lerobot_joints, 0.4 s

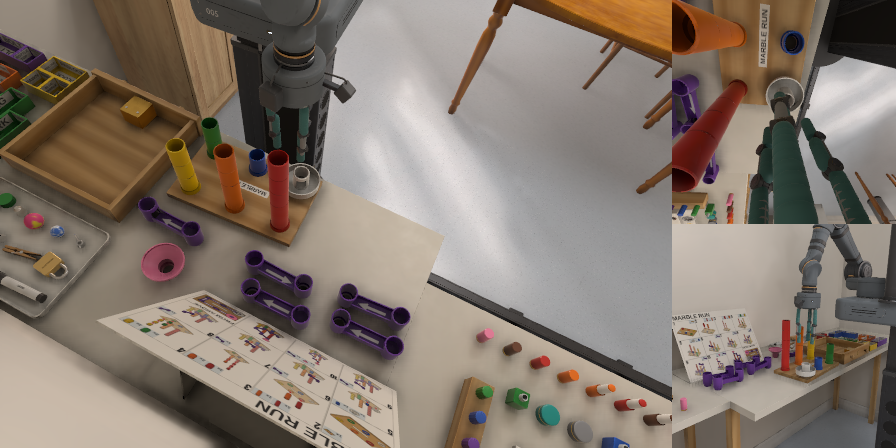R joints 44 -117 35 125 -6 22 110, 265 189 174, 1 2 -100, -67 -74 -2, 49. Torso joints 863. Base. Camera 747 394 791, -49 -9 -87, -36 93 11
{"j1.pos": 44.0, "j2.pos": -116.9, "j3.pos": 34.7, "j4.pos": 125.0, "j5.pos": -6.2, "j6.pos": 22.4, "j7.pos": 109.7, "grip.pos": 39, "t1.pos": 862.6, "forward.pos": 0.0, "left.pos": 0.0, "turn_left.pos": 0.0}

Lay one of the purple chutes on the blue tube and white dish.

{"j1.pos": 50.1, "j2.pos": -108.1, "j3.pos": 21.7, "j4.pos": 128.5, "j5.pos": -9.4, "j6.pos": 34.0, "j7.pos": 109.0, "grip.pos": 42, "t1.pos": 862.6, "forward.pos": 0.0, "left.pos": 0.1, "turn_left.pos": 0.0}
